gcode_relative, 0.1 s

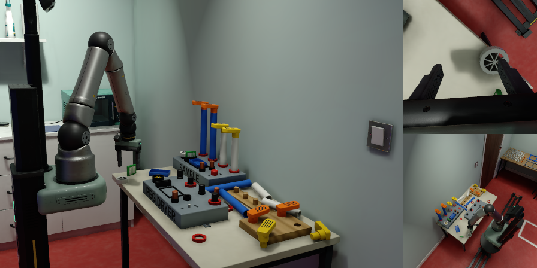R 320 229 98, 0 0 -100, -71 70 0, 79. Base. Camera -244 -1531 662, 46 86 -22, 88 -47 2

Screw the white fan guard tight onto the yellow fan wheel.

G91 G1 X-6.3 Y14.1 Z-10.4 A0.0 B0.2 C3.5 S79.3
